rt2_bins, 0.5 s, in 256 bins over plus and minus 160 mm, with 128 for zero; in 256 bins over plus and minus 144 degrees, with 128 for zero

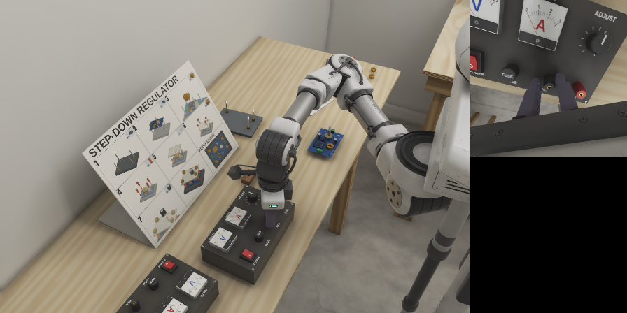R 534 97 83, 2 1 -100, 40 -91 0, 24. Base. Camera 309 726 930, 32 -64 -70, -91 -41 -4

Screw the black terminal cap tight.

0 129 127 128 128 129 120 255 128 128 128
